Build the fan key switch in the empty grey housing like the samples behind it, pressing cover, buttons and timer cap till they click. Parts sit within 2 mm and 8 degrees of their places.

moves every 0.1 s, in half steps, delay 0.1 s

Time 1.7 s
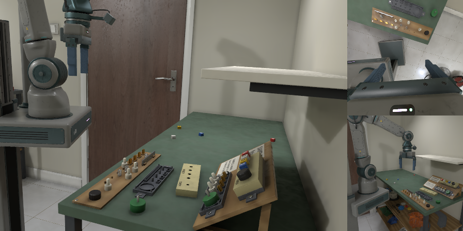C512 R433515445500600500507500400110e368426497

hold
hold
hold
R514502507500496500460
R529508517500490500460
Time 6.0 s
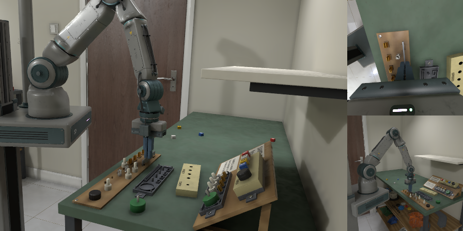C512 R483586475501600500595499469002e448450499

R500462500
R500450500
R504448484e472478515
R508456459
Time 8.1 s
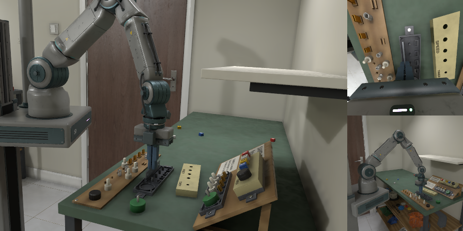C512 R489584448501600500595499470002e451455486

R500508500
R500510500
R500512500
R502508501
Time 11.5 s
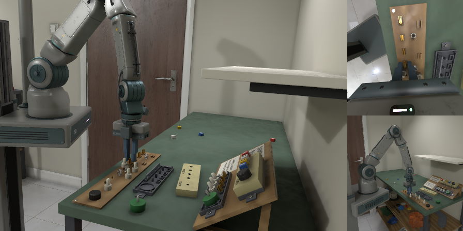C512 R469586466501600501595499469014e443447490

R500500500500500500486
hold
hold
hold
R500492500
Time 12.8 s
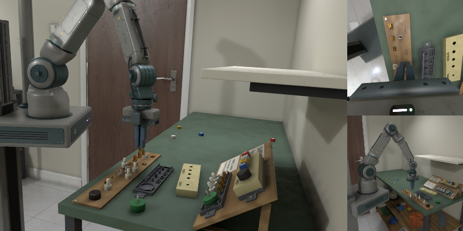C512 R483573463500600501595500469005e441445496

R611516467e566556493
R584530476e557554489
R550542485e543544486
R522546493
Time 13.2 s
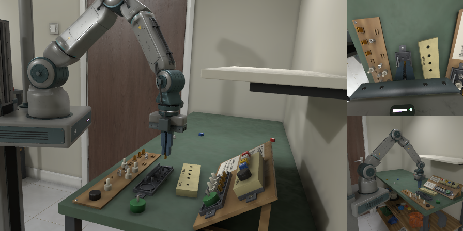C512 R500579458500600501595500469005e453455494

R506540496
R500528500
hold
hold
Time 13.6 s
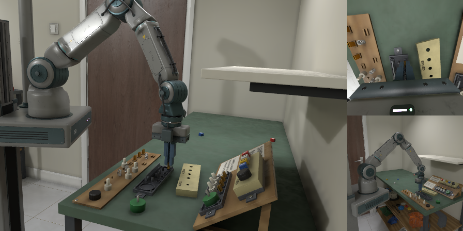C512 R501585458501600501595500469005e456459493

hold
hold
R500502500
R500504500
R500506500
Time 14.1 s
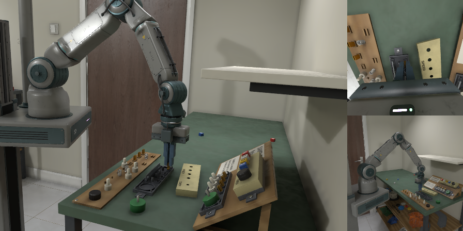C512 R501585458501600501595500469005e456459492

R500508500
R500508500
R500508500
hold
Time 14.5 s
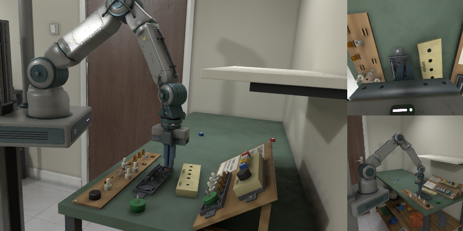C512 R501587458501600501595499469005e456460492

hold
hold
R500500500500500500510
R500500500500500500509
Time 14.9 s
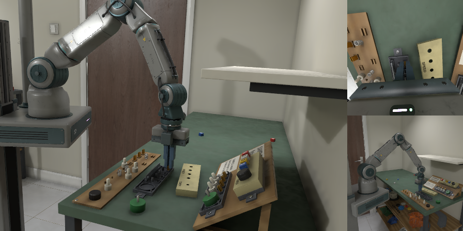C512 R501587458501600501595499469007e457460492

hold
hold
R500492500
R500478500
R496464503
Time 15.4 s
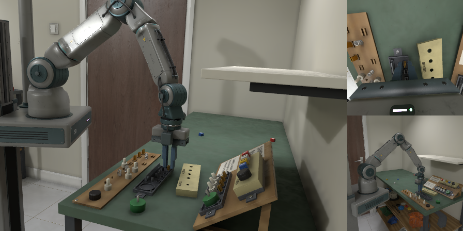C512 R501587458501600501595499469014e456460492

R491458504
R474460516
R448466532
R418478550
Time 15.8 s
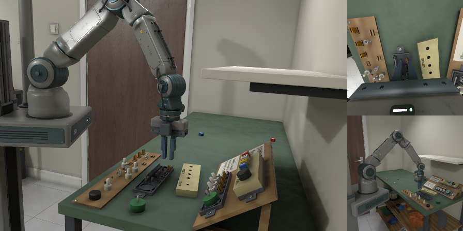C512 R499579459501600501595499469014e452454494

R400490559e446450531
R399502561
R412512554
R435518539
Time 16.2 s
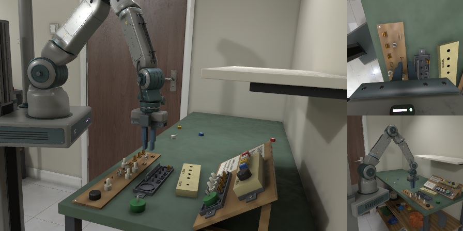C512 R479577471501600501595499469014e439443499

R461522523
R483516511
R494508504
R497502501
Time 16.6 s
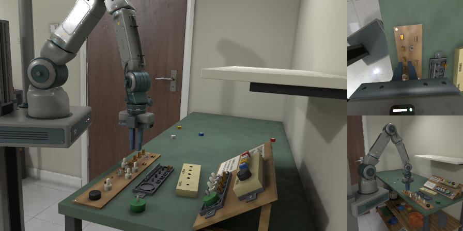C512 R472580475501600501595499469014e439443499

R500500500
hold
R500502500
R500514500
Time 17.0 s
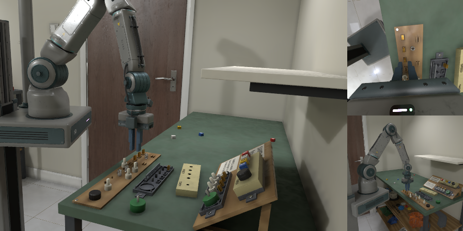C512 R471580475501600501595499469014e439443499

R500528500
R503532499
R500526500
R500514500
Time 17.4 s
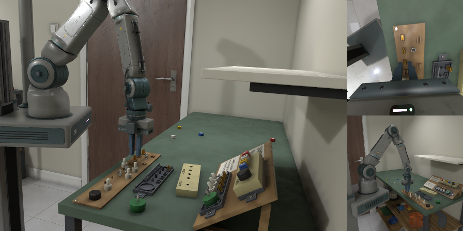C512 R472585475501600501595500469014e442445497

hold
hold
hold
R500500500500500500486
hold
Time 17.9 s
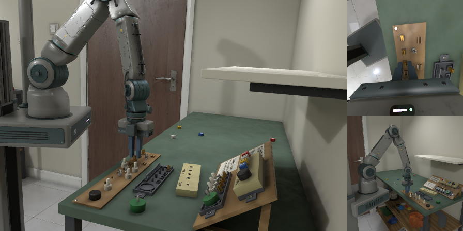C512 R471587475501600501595500469014e444447496

hold
hold
R500492500
R500480500
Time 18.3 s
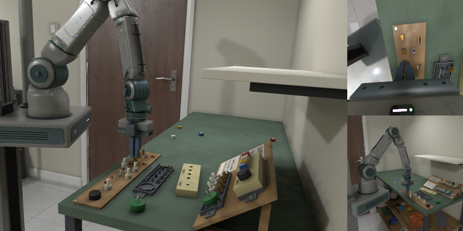C512 R471587475501600501595500469005e444447496

R500466500
R499454502
R508452493
R521458481
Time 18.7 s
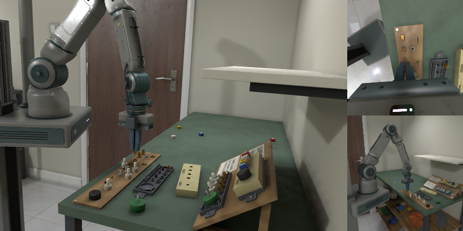C512 R471579475501600501595499469005e439443498

R543472459
R565482439e528520490
R581492425
R588502419
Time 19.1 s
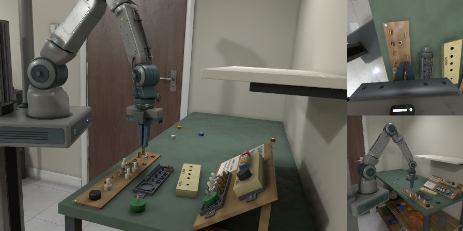C512 R483574464500600501595500469005e442445498

R581512425
R569522436
R549530458
R525540477
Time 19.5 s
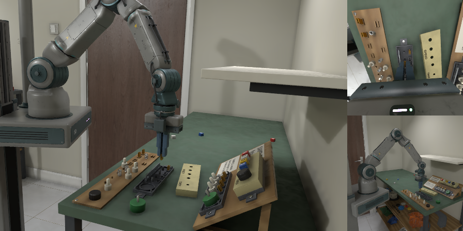C512 R497577452500600501595500469005e449452492

R509542491
R501536498
R500522500
R500510500
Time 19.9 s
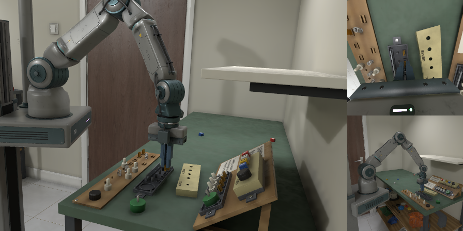C512 R499584451501600501595500469005e454459488

hold
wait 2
R499502502
R500504500
R500506500
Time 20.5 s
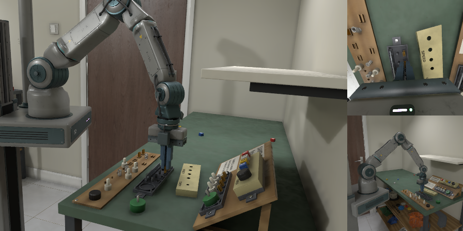C512 R499585451501600501595499469005e455459488

R500506500
R500508500
R500508500
R500506500
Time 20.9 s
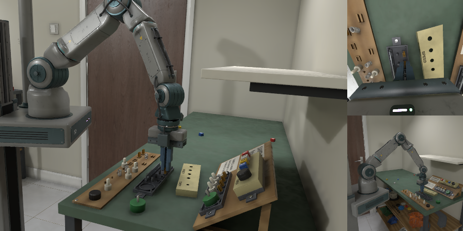C512 R499587451501600501595499469005e456460487

hold
hold
hold
R500500500500500500510
R500500500500500500509
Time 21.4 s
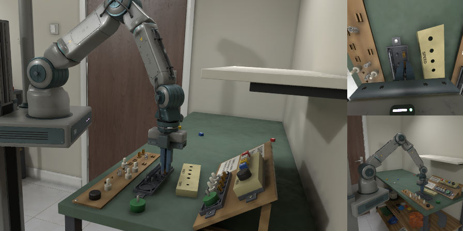C512 R499587451501600501595499469005e456461487

hold
hold
R500492500
R500480500
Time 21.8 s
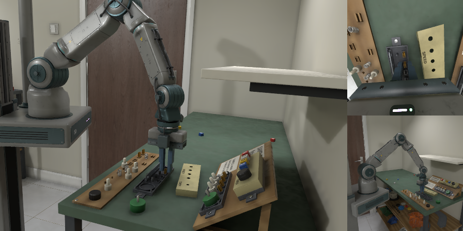C512 R499587451501600501595499469014e456460487

R496468507e486480518
R489462517e482472527
R479462541
R464468569
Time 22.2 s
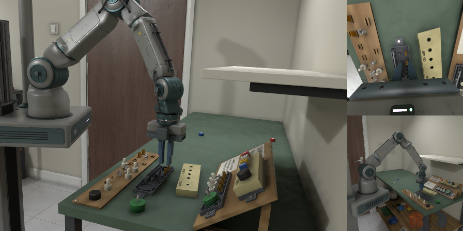C512 R498581453501600501595499469014e453457490

R453476593
R447484603
R446492605
R446500605
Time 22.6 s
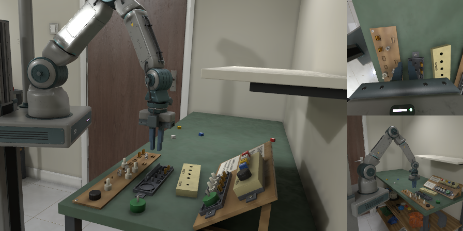C512 R488576471501600501595499469014e445448499

R451508596
R458514582e483488543
R468516558500500500500
R482516536
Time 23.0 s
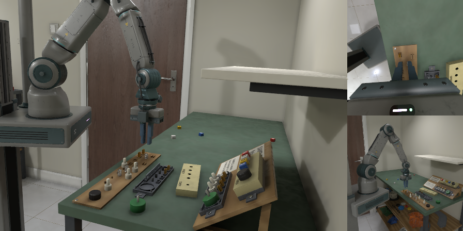C512 R478578489501600501595499469014e439443508

R491514518
hold
hold
hold
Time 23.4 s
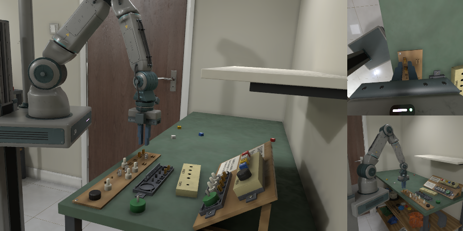C512 R477580493501600500595499469014e440443511

R500514500
R500528500
R500532500
R501524498
R500514500
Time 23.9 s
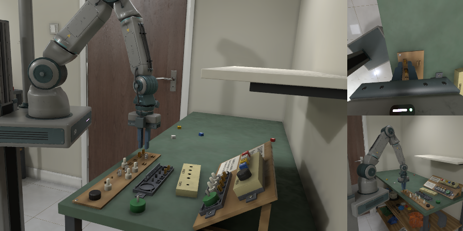C512 R477585493501600501595499469014e444446509

hold
hold
hold
R500500500500500500486
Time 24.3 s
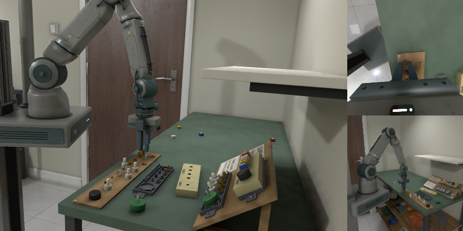C512 R477586493501600501595499469014e445447508

hold
hold
hold
R500492500
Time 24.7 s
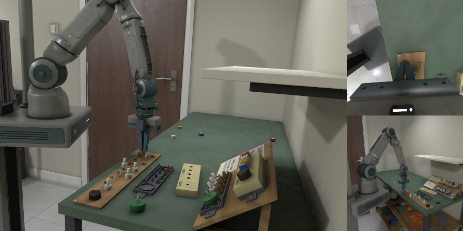C512 R477586493501600500595499469005e445447508

R500480500
R499464497
R500456496
R507456481
